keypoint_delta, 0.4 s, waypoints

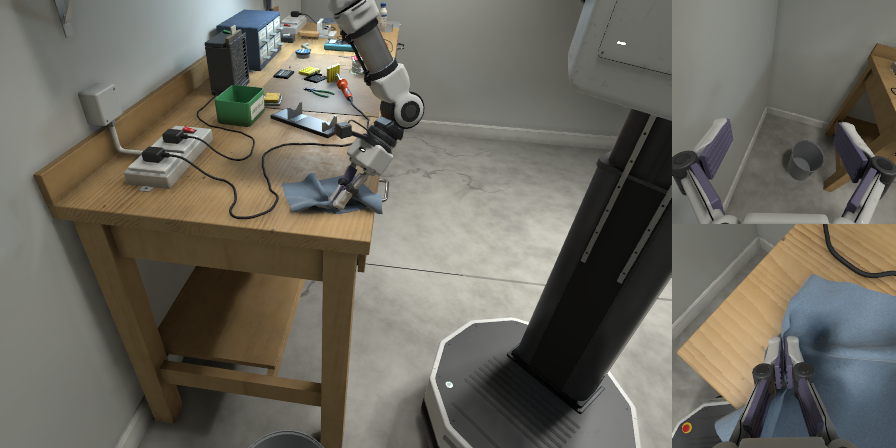R 19 480 732, -54 77 -35, -54 0 84, 2. L 315 262 167, -95 32 -1, -6 -13 99, 96. Camera 1351, 2 59 80, 100 -3 0

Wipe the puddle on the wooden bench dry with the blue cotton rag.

R483499455515501488515501477 L500500499500501501500501501
